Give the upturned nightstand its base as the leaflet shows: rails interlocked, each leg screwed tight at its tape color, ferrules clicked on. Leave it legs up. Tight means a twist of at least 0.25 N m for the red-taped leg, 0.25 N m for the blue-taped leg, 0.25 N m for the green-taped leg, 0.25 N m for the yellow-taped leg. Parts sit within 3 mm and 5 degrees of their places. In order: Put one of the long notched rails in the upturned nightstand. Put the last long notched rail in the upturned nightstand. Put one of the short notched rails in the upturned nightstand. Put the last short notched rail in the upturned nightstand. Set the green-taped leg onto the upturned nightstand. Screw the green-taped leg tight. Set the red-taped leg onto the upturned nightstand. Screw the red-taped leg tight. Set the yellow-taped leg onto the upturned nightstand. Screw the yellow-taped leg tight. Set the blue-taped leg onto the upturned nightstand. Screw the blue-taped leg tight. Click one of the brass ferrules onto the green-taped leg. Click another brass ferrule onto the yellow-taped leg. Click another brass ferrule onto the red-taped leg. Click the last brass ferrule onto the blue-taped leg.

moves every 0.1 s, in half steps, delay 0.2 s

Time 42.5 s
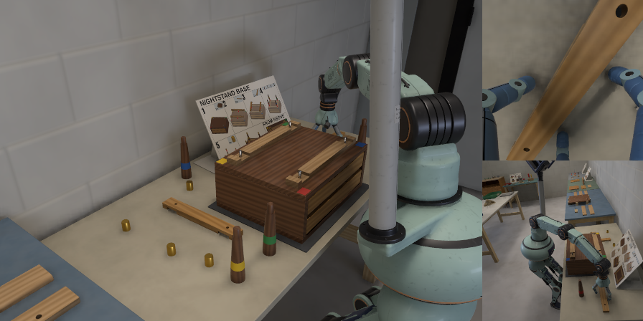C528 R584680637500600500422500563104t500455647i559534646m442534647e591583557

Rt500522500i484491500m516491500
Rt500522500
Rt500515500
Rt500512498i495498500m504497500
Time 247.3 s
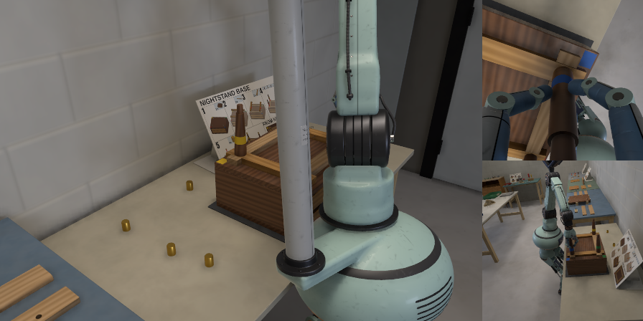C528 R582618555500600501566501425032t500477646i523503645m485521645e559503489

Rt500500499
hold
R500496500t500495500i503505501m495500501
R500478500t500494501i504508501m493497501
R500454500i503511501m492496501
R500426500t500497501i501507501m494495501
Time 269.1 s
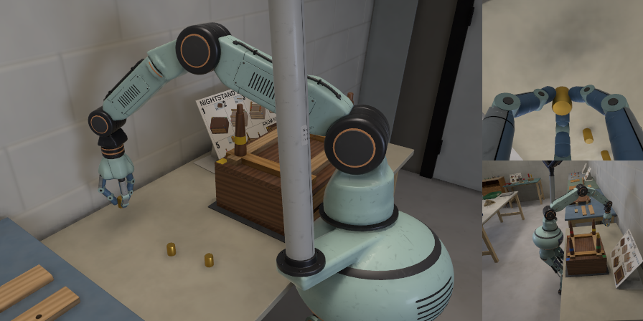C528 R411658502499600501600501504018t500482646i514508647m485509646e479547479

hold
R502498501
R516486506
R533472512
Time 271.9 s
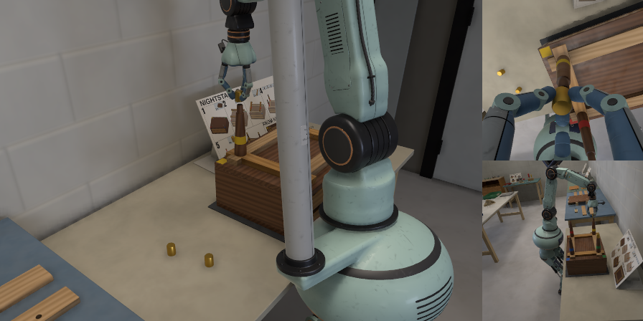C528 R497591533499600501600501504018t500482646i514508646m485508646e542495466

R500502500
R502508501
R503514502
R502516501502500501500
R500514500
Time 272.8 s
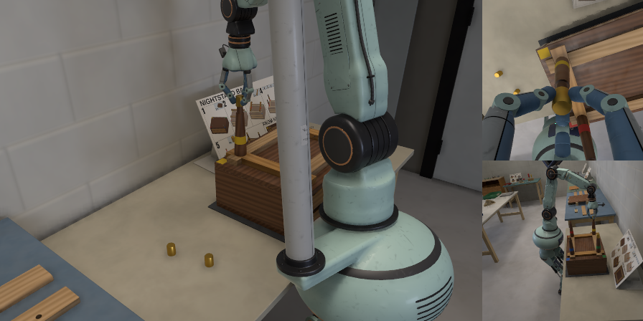C528 R498595533499600501600501504018t500482646i514508646m485508646e541496467

R500500500
hold
R500500500t500512494i486491492m513492493
R500510500499500502500t500520489i477486484m522487485
R500522500t500525485i470482477m529483478
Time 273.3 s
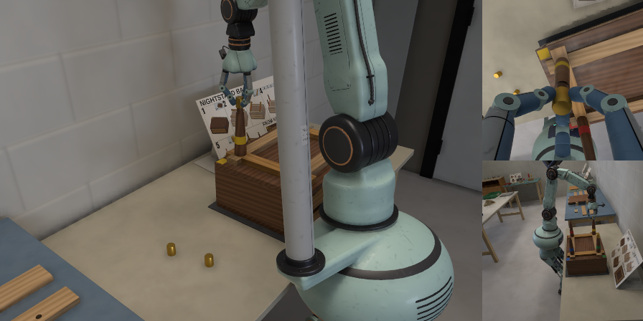C528 R498596533499600501600501504018t500482646i514508646m485508646e541496467

R500524500t500525485i470481476
R500520500m529483478
R500518500
R500518500
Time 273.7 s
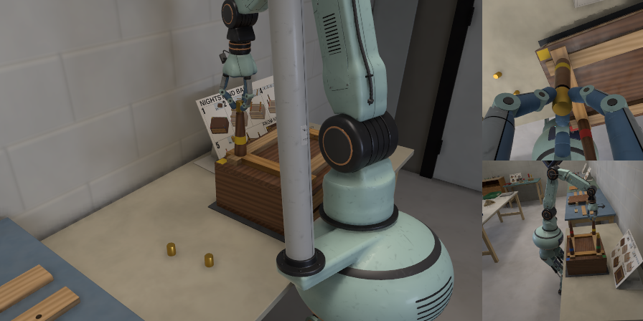C528 R498599533499600501600501504017t500483646i513508646m486508646e540496469

R500522500t500527482i467480472m533481473
R500526500t500530480i464479467m536479468
R500526500t500533477i461477462m539478463
R500522500t500532478m539478464
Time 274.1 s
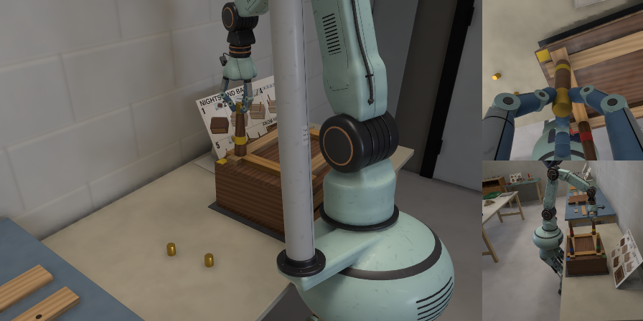C528 R498601533498600501600502504016t500484645i513508645m486508645e540497469

R500514500
R500504500
R500496500
R500490500
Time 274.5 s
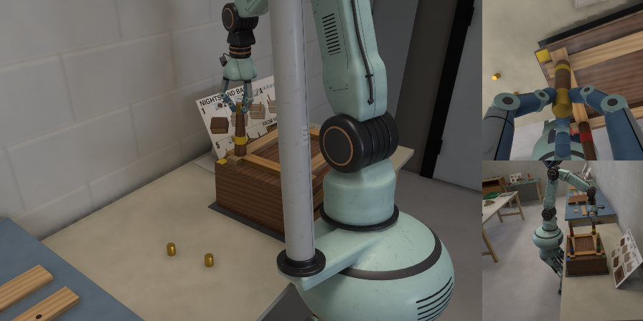C528 R498601533498600501600502504016t500484645i513508645m486508645e540497469

R500490500t500531480i463478466m537479467
Rt500531479i463478465m537478466
Rt500532477i461477462m539478463
hold
Rt500526484i468481474m532482475
R500494500t500509496i488493494m512493494
R500498500t500499500i501500500m499500500
Rt500498500i502501500m499501500
R500500500
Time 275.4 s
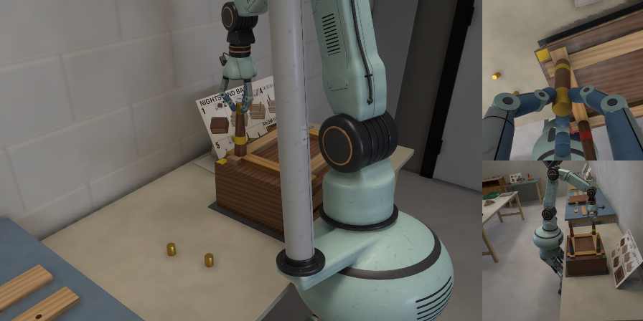C528 R498601533499600501600501504017t500483645i513508646m486508646e540497469

Ri500500499
hold
Rm501499499
hold
R500498500t500494500i506503500m496502499
R500480500t500488500i510506500m491505499
R493466496i510505500m490506500
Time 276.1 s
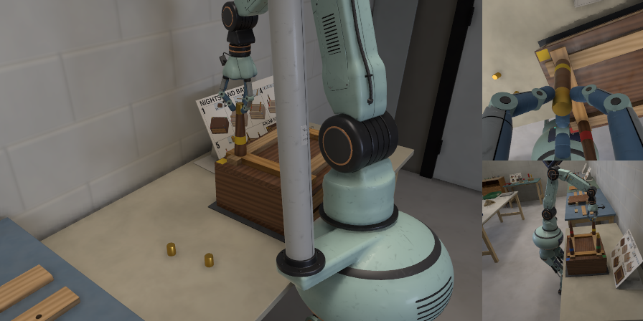C528 R498600533498600501600501504022t500481645i516510646m483510646e540497469

R469492482500496500500t500495501i506503501m494504501
R443530467500492500500
R431556459500490500500
R431566456498490499500
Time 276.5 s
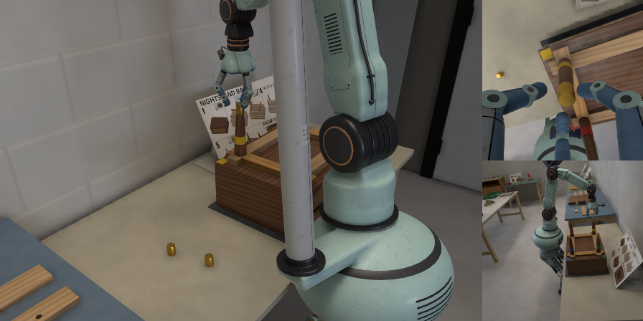C528 R495597532498600501600502505043t500470646i525515646m475515645e541496468

R432570454500488500500
R435568454500488500500
R437568451499490502500
R437570446499490502500
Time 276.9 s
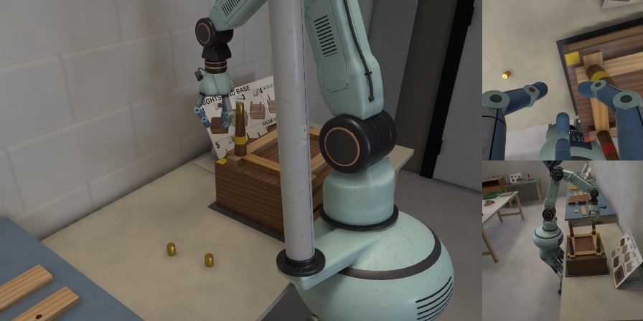C528 R480610523499600501599500513043t500471646i526515647m475515646e532499472

R443570445499490502500
R446570444499488502500
R449570439502488501500
R454568436502490501500
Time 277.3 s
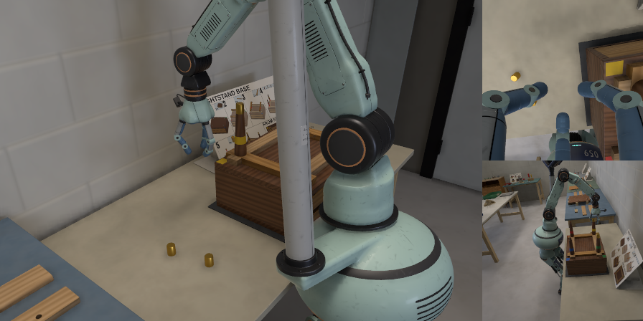C528 R467625511500600500598500521043t500471646i526515647m475515646e521505475

R460570430499490502500
R467570427499488502500
R472566423499488502500
R473566422499490502500
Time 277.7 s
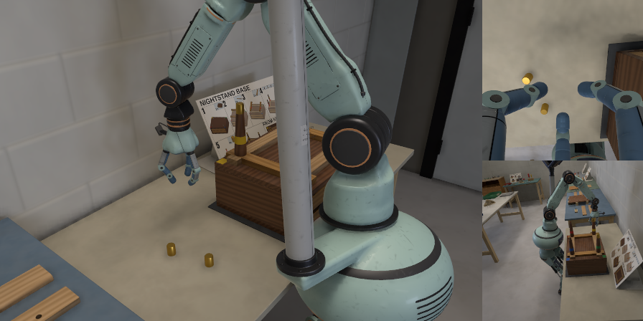C528 R457640497500600501596500529043t500471646i526515647m475515646e509511475

R475566426500490500500
R477564430500490500500
R485556451
R494544477499498502500
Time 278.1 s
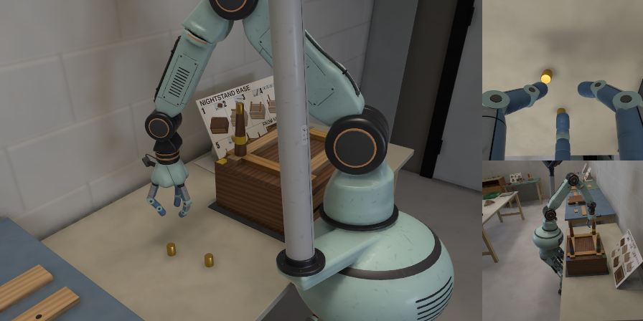C528 R451655481500600501593500537043t500471646i526515647m475515646e497519471

R499524494
hold
hold
hold
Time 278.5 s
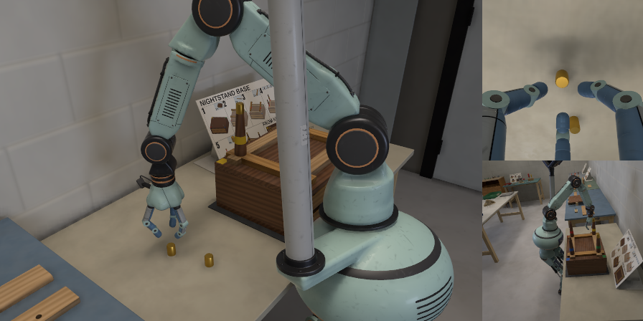C528 R449664474500600501592500539043t500471646i526515647m475515646e490525469

R498518499
R498540499
R499554502
R499558502499500502500
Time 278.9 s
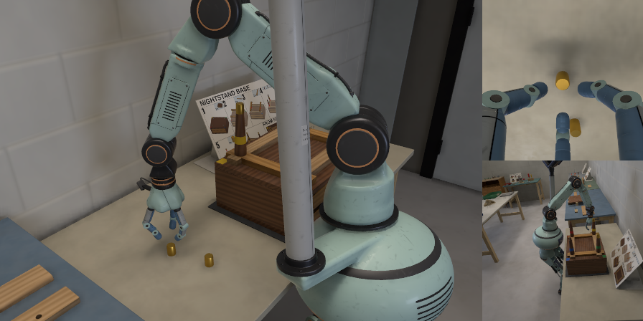C528 R449667474500600500592500539043t500471646i526515647m475515646e489526470

R500548500
R500532500
R500516500500500500500
hold
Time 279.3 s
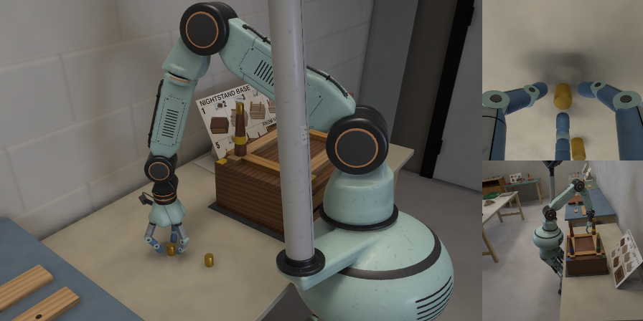C528 R449678474499600500592501539043t500471646i526515647m475515646e483535472

hold
hold
Rt500505500i495497500m503498500
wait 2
Rt500505500i495497499m503498500
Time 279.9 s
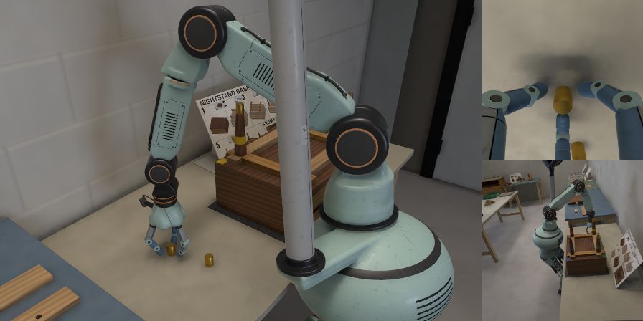C528 R449679474499600500592501539042t500472646i525514647m475515646e482537472

Ri495497500m503498501
Rt500505500m503498500
Rt500505500i496498500m504498500
Rt500505500i495497500m504497500
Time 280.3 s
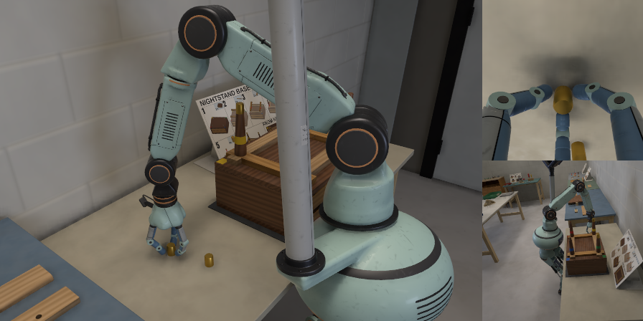C528 R449679474499600500592501539030t500478646i519511646m479513646e482536472

Rt500505500m504498500
Rt500499500i499500500m504498500
Rt500503499i496498498m503498499
Rt500508496i490494494m509495495
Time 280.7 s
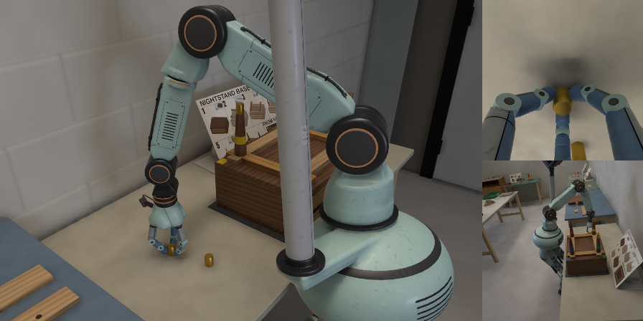C528 R449679474499600500592501539021t500483647i515509647m482510647e482536472

Rt500511495i487492493m511493494
hold
Rt500509496
hold
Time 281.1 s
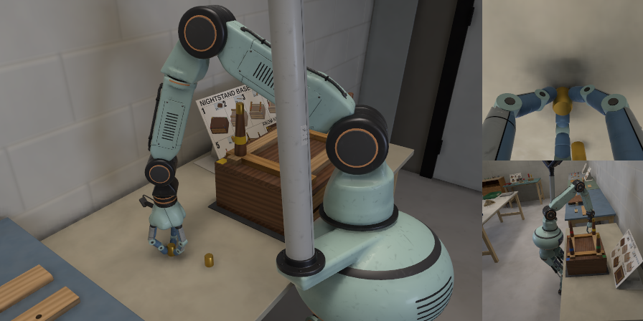C528 R449679474499600500592501539019t500484646i514508646m484510646e482537472

hold
R500478500
R500454500
R500426500
R500410500
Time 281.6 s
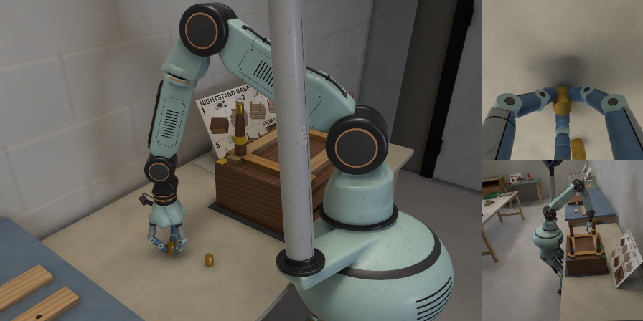C528 R449676474499600500592501539018t500484646i514508646m484509646e483535472

R500420500m511493494
R500444500t500511495i486492492m513492493
R498472499t500512494i485491491m514492492
Rt500509496i489493494m510494495
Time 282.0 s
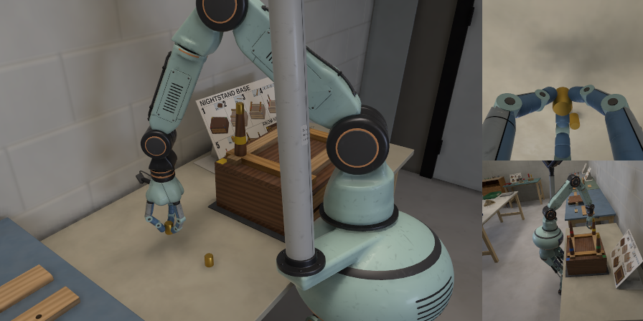C528 R449659474499600500592501539018t500484646i514508646m484509646e492523469

R500500500
hold
R502496501
R504478501
R512456503
